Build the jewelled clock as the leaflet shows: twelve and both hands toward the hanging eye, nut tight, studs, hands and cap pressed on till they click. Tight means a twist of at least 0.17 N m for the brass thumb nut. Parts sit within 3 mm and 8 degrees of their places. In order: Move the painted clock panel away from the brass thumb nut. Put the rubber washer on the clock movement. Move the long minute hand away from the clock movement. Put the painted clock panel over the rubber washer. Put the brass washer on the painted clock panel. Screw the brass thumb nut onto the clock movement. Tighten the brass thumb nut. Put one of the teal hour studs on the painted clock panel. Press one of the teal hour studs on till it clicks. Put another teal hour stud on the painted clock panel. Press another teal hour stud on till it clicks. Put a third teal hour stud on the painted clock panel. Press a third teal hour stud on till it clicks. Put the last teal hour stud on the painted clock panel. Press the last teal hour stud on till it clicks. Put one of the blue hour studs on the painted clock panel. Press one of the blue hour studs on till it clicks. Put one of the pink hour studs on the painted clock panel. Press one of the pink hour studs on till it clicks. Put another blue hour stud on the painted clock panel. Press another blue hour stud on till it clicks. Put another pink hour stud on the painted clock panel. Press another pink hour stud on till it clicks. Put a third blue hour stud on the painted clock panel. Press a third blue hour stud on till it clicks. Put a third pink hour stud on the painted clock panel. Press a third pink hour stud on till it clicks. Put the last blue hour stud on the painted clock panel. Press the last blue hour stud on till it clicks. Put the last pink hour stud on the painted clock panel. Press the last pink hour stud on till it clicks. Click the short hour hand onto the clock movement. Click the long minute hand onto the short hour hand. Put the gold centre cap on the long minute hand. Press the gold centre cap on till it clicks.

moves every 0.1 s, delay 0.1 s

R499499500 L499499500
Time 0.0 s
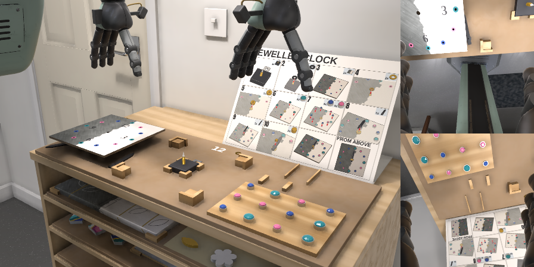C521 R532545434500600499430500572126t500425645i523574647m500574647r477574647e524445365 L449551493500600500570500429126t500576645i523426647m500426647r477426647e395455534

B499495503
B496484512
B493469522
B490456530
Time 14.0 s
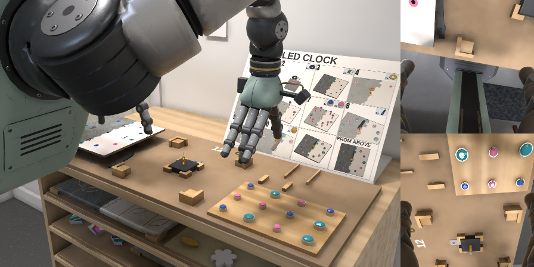C521 R530583442500600500441500419126t500424645i523601630m500574647r477601630e546476377 L452581477499600500592501461116t500568645i523398629m500435647r477398629e389484504

L491502524500467500500t500503500i500499500m500500499r500499500e484507505
L491502525500466500500t500501499m500501499e485499501
L492501525500466500500t500498499e487496499
L492500525501466500500t500496499e488501501
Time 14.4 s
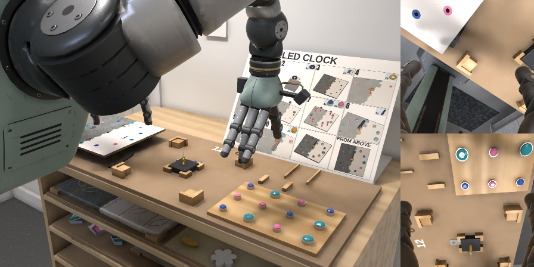C521 R530583443500600500441500419126t500424645i523601630m500574647r477601630e546476377 L448582488500600500599500510110t500567646i523398629m500439647r477398629e381484505

L492501524501467500500t500489502i500502502m500517502r500502502
L492502525500467500500t500500499i500500501m500500499r500500501
L492502525500467500500t500501499m500496499
L493501521500471500500m500492499
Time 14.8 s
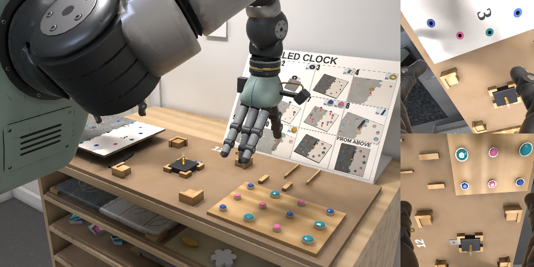C521 R530583443500600500441500419126t500424645i523601630m500574647r477601630e546476377 L445583499500600499581500558098t500561646i523397629m500445647r477397629e376487506

L494500516501476500500
L496500511501483500500i500498498r500498498
L498500505i500498498r500498498
L499499501
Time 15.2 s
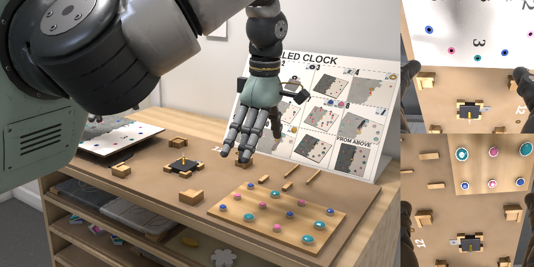C521 R530583443500600500441500419126t500424645i523601630m500574647r477601630e546476377 L443583506500600500559500581106t500563645i523399631m500439647r477399631e373489507

L499499499500500500500
hold
L499499504e502497499
L496499514
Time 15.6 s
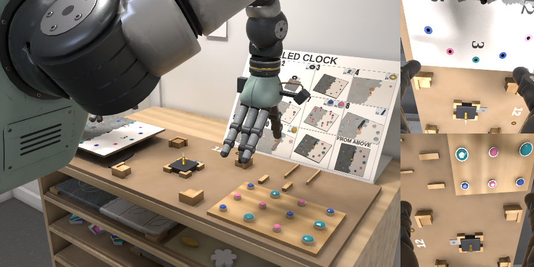C521 R530583443500600500441500419126t500424645i523601630m500574647r477601630e546476377 L442583507500600500559500581106t500563645i523399631m500439647r477399631e373489507

L493499525
L489500536
L487500546
L485499554501500500500
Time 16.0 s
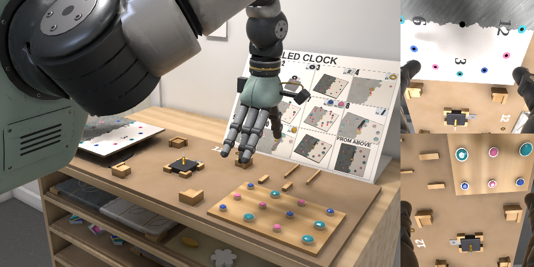C521 R530583443500600500441500419126t500424645i523601630m500574647r477601630e546476377 L439583519500600499559501581106t500563645i523399631m500439647r477399631e371489507

L484499558
L483499560e510501501
L485499556
L487498550
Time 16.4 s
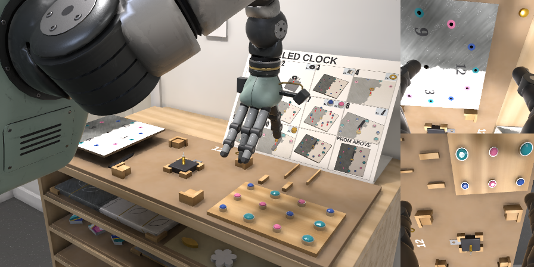C521 R530583443500600500441500419126t500424645i523601630m500574647r477601630e546476377 L431584548500600499559501581106t500563645i523399631m500439647r477399631e373491507

L489499542
L491499531
L494499519
L497499508
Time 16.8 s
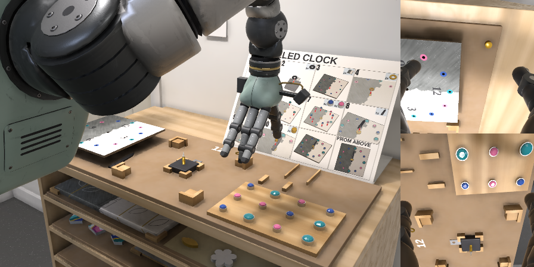C521 R530583443500600500441500419126t500424645i523601630m500574647r477601630e546476377 L427584563500600499559501581106t500563645i523399631m500439647r477399631e379493508

hold
hold
hold
hold
L500499498
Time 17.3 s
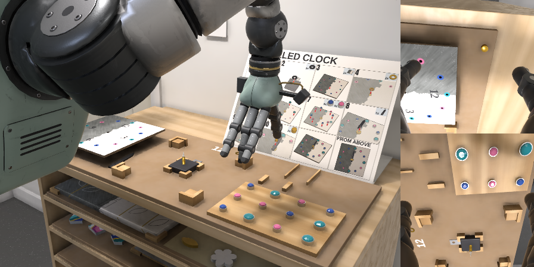C521 R530583443500600500441500419126t500424645i523601630m500574647r477601630e546476377 L427584563500600500559500581106t500563645i523399631m500439647r477399631e380493508

L500498497
hold
hold
hold
R493501504t500503500m500497500e502507508 L494503493499500498500
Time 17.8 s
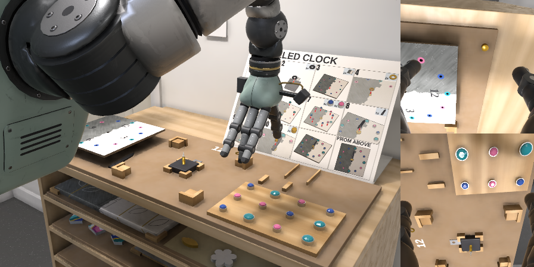C521 R530583443500600500441500419126t500424645i523601630m500574647r477601630e546476377 L427583563500600500559500581106t500563645i523399631m500439647r477399631e379493508

R485503511501500501500t500506500m500494500e504513513 L488507487498500497500
R476505517501500502500t500509500m500491500 L481511481497500495500
R470506523502500503500t500509500m500493500 L477514477496500494500
R462508529503500503500t500508502i500500499m500487503r500500499 L471518472495500493500
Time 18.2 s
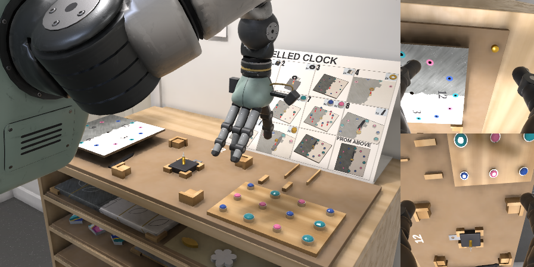C521 R522585448498600501441500419116t500432645i523601630m500565647r477601630e546480385 L421587557505600497559500581106t500563645i523399631m500439647r477399631e364495508

R457509533503500504500t500497500i500501499m500501500r500501499 L469520469494500492500
R455510534503500504500t500499499m500500499e484510539 L472518471494500492500
R455511535503500504500t500501499m500501498e482510539 L476515474495500493500
R456510535503500504500t500504499m500499499e481513537 L482511480496500495500e473517493
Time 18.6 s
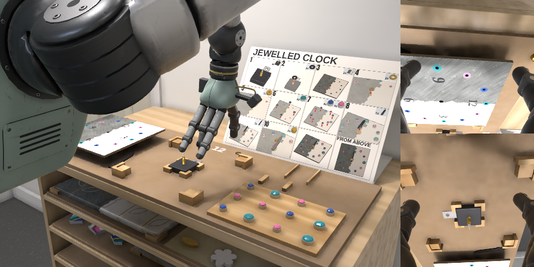C521 R503589463493600505441500419110t500434646i523600632m500562647r477600632e539485401 L409596544516598489559499581106t500563645i523399631m500439647r477399631e344503504

R456510535504501505500t500513502i500501499m500482502r500501499e480515536 L486508484496500497500
R456510535504501504500t500501500i500502498m500501500r500502498e478515534 L492505490
R456510534504500504500t500499499i500503497m500504499r500503497e475516534
R456511534503500504500e473516532 L500499498500500500500
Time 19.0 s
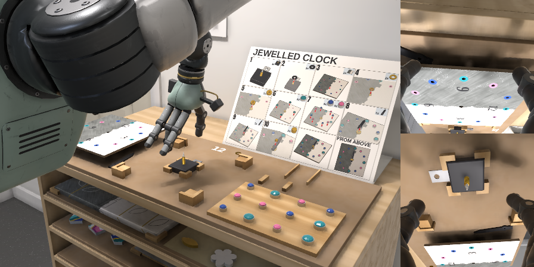C521 R483594479487599509440499420098t500440646i523600632m500555648r477600632e529491416 L405599539520597485559500581106t500563645i523399631m500439647r477399631e338506502

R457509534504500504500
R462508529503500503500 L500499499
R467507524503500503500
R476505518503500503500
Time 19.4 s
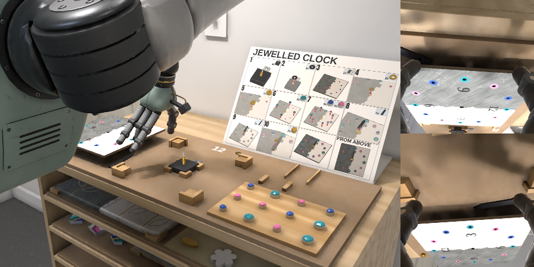C521 R465598493481597513440499420106t500438645i523600632m500561647r477600632e517497428 L404599539521597485559500581106t500563645i523399631m500439647r477399631e338507501

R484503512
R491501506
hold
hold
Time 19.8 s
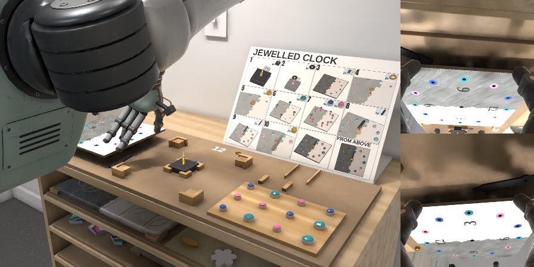C521 R458600498479597515440499420106t500438645i523600632m500561647r477600632e514500430 L405599539521597485559500581106t500563645i523399631m500439647r477399631e338506502

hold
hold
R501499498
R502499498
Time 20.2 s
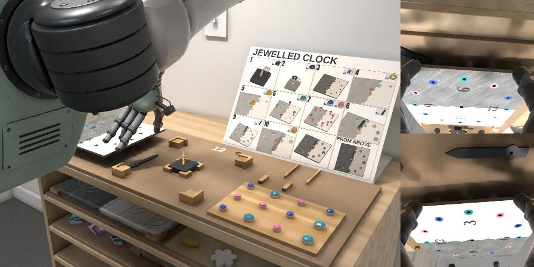C521 R458600498479597515440500420106t500438645i523600632m500561647r477600632e514500430 L405599539521597485559500581106t500563645i523399631m500439647r477399631e338506502

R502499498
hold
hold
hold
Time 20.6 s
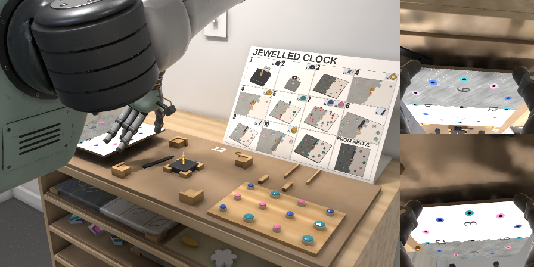C521 R459600498479597515440500420106t500438645i523600632m500561647r477600632e514500430 L405599539521597485559500581106t500563645i523399631m500439647r477399631e338506502

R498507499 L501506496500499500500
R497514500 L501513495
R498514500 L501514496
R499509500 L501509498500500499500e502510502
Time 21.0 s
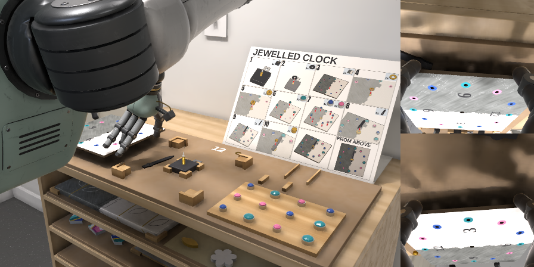C521 R458604499479597515440499420106t500438645i523600632m500561647r477600632e513503431 L405604538521597485558500581106t500563645i523399631m500439647r477399631e338508502

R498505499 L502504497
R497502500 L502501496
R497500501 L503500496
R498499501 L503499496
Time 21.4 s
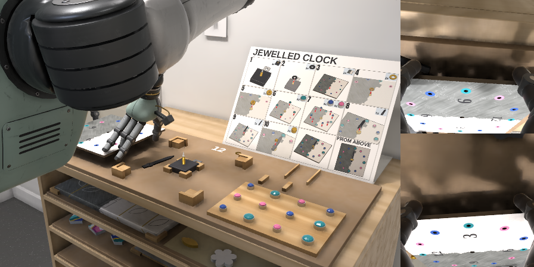C521 R457606499479597515440500420106t500438645i523600632m500561647r477600632e512504432 L406605537521596485558500581106t500563645i523399631m500439647r477399631e338510502

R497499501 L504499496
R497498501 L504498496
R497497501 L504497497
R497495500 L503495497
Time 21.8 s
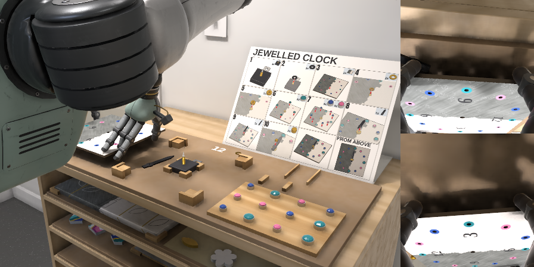C521 R456606500480597514440499420106t500438645i523600632m500561647r477600632e511504433 L406605537521597485558500582106t500563645i523399631m500439647r477399631e338510502

R497493500 L503493497
R497492500 L503492497
R496489500 L502489497t500499501
R496485500 L502486497
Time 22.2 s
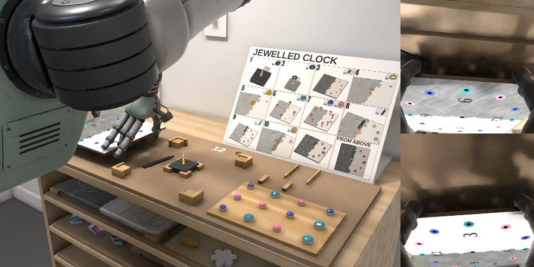C521 R456604500480597514440500420106t500437645i523600632m500561647r477600632e511502432 L406603537521597485558500582106t500563645i523399631m500439647r477399631e338510502

R497484500 L503484497
R497485500 L503485497
R497490500 L503490497
hold
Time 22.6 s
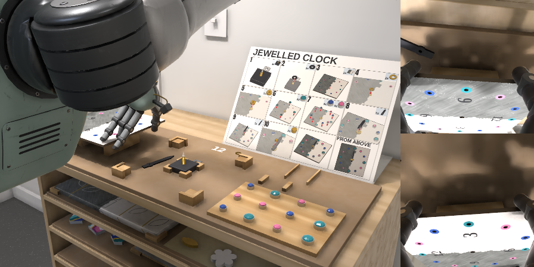C521 R456599500480597515440500420106t500437645i523600632m500561647r477600632e512499431 L407598537521597485558500582106t500563645i523399631m500439647r477399631e337508501

R497497501
hold
Lt500500499
hold
R498498499 L504498496
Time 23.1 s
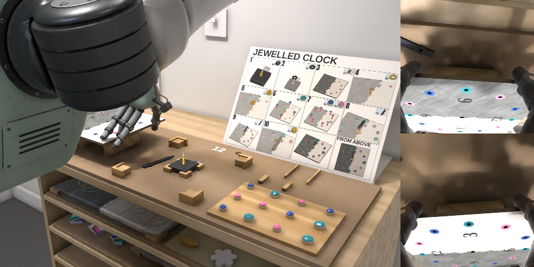C521 R457598500480597514440499420106t500437645i523600632m500561647r477600632e512499431 L406598537521597485558500582106t500563645i523399631m500439647r477399631e337508501

R500498498 L506498494
R503498496 L509498492
R505498493e505496496 L511498490
R508498491 L515498488
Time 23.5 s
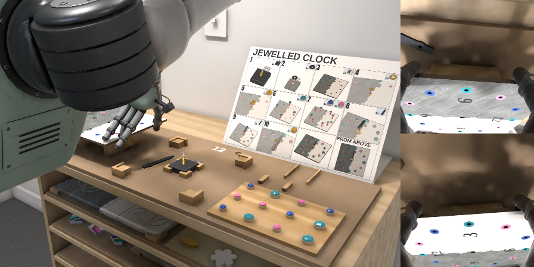C521 R459599498480597515440500420106t500437645i523600632m500561647r477600632e514498430 L409598535521597485558500582106t500563644i523399631m500439647r477399631e338508502

R513498489 L519498485
R517498485t500499500 L523498482t500500501
R521498482t500499501 L527498478e515495506
R525498480 L530497476
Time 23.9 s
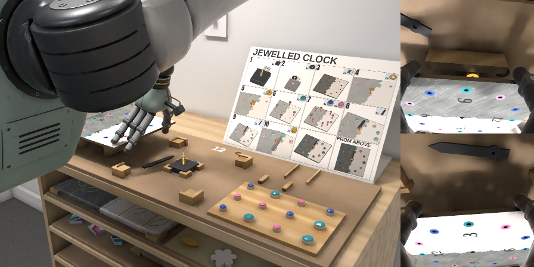C521 R467599492480597515440500420106t500437645i523600632m500561647r477600632e522497424 L417598529521597485558500582106t500563645i523399631m500439647r477399631e341507503

R527498478 L532497474
R527498477 L533499473t500499500
R527498478 L533498474
R528498478e521496476 L534498473m500500499
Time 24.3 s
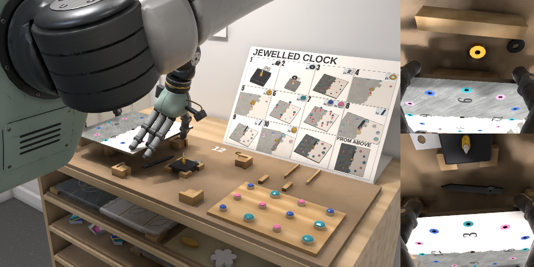C521 R480598482480597515440499420106t500437646i523600632m500561647r477600632e534496414 L430597519521597485557500582106t500563645i523399631m500439647r477399631e349507506

R528498478t500499499e520495475 L534498473
R529497477e520497474 L534498473
R529498477e519498473 L535498473
R528498477e516498474 L534498473
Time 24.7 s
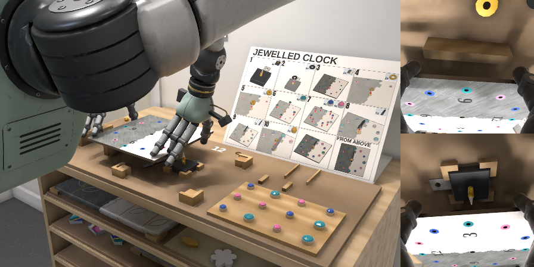C521 R494598472480597515440499420106t500437645i523600632m500561647r477600632e543494402 L444597510521597486557500582106t500563645i523399631m500439646r477399631e359506509

R527498478e515498474 L533498473m500500501
R528498478e515499473 L533498473
R528498478t500500499e514500472 L533499473
R528498478e512500472 L533498473
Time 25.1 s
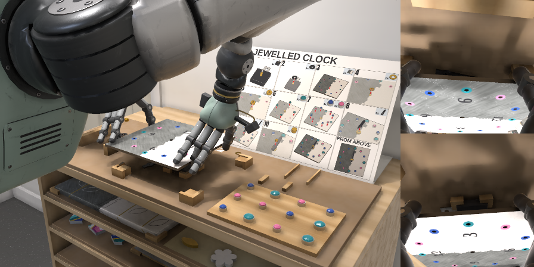C521 R506598463479597515440499420106t500437645i523600632m500561647r477600632e548494393 L456597501521597486557500582106t500563645i523399631m500439647r477399631e369505511

R529499477e510500473 L534498473t500499500
R528498478t500499500e511504471 L533498474499501500500
R527498478t500500501m500501501e512511470 L533498473
R528499477 L533498473
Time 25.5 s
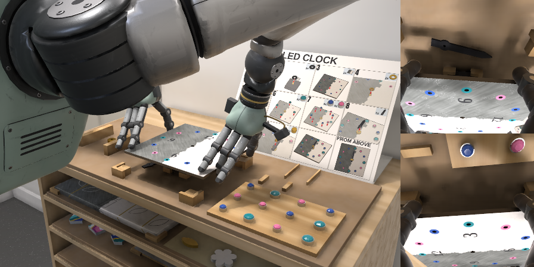C521 R521598452479597514440499420106t500437645i523600632m500561647r477600632e555496376 L471597490520597485558501582106t500563645i523399631m500439647r477399631e387505511

R528499477501500500500 L533498473e536498494
R528498478e507511471 L532499473
R527498479t500504501i500502498m500495501r500502498e506513473 L532498474
R528499478t500511501i500499500m500484501r500499500 L533498473
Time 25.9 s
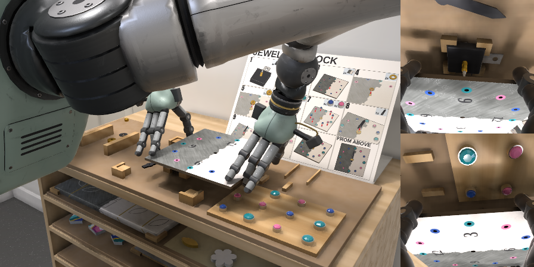C521 R535598442479597515440499420106t500438645i523600632m500562647r477600632e558500362 L485597480520597485558500582106t500563645i523399631m500439647r477399631e402505508

R528498479t500518501i500497503m500472501r500497503 L532498474
R527498479t500517501i500495504m500474500r500495504e502509478 L532498474
R526498479t500507501i500495504m500489500r500494505e501510481 L531498474
R523500480t500499500i500495504m500504500r500493505 L528499477
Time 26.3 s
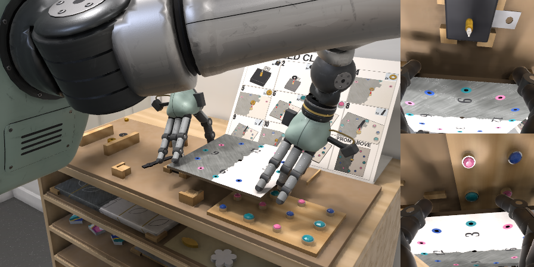C521 R548598433479597515440499420069t500451647i523594636m500538648r477596635e559503351 L498597470520597486558500582106t500563645i523399631m500439647r477399631e416505502

R520501484t500495500i500495503m500511500r500493505 L524501480
R513504489t500494499i500497502m500513499r500496503 L518504485
R506510495t500493499m500513499r500501500 L511510490
R500513499t500493499m500512499r500503498 L505513495
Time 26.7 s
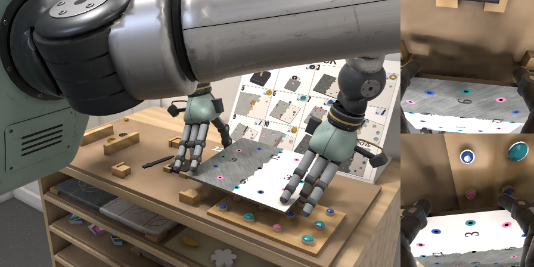C521 R555601427479597515440499420082t500446646i523590639m500546648r477591639e559506347 L506600465520597485558500581106t500562645i523399631m500439647r477399631e424508498

R498512501t500494499i500502498m500511499r500504497 L502512497
R497508501t500495499i500504497m500509499r500505496 L501508498
Rm500508499r500505496 L501504497
R496500501t500496499i500504497r500505496 Lm500501500
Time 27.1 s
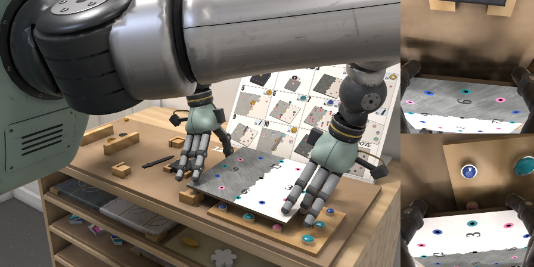C521 R556605427479597515440499420094t500442646i523593637m500554648r477594637e559507347 L506605464520597485559500581106t500562645i523399631m500439647r477399631e425511498

Ri500504497r500505496 L501498498
Ri500504497m500505499r500505496
R497499502499500500500i500503497 L501500499499499499500t500503501m500499500
R497501504497500501500t500496500i500504497m500506499r500504497 L501504501497499499500m500498500
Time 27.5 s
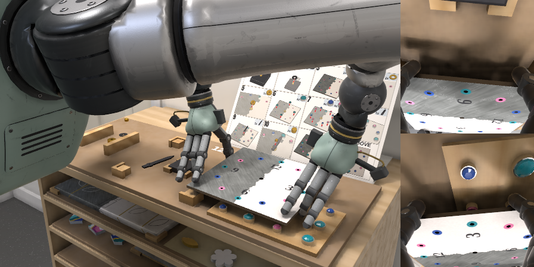C521 R556606427479597514440499420097t500441645i523597634m500556647r477599633e559507348 L506605464520597485558500581107t500563645i523399631m500438646r477399631e425511498

R496503505497500501500t500495500i500505496m500507500r500504497 L501506502496500500500t500503500
R497503504i500505496m500507499e501506510 L501505500497500500500
R497502501t500496499m500506499e501508504 L501503498t500502499m500499500
R497501500500500500500m500505499 L501501497
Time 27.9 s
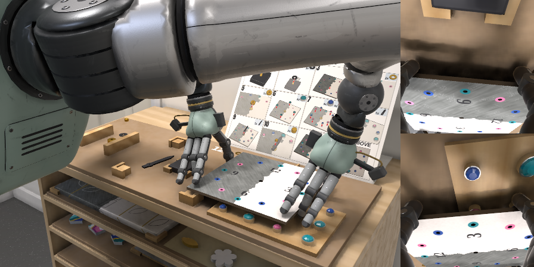C521 R556608428478597511440496420105t500437645i523602630m500560647r477602630e560509351 L506608465520596481558504581110t500564645i523399631m500437647r477399631e424514499

R497500501t500497499m500505499r500501499 L501500498
Rm500505499 L500500499
R498499501m500505499 L499499500
R500499499t500497500 L498499500
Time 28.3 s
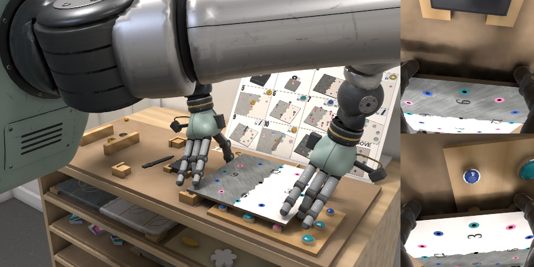C521 R556608428478597511440496420110t500435645i523603629m500563647r477602629e560509351 L506608465520596481558504581111t500565645i523399631m500436647r477399631e424514499

R502498497m500504499 L496499501
R503498495m500502499 L494499503
R503499496t500501500m500499500 L494499504t500499500
R501499498t500502500m500497500 L496499502m500501500
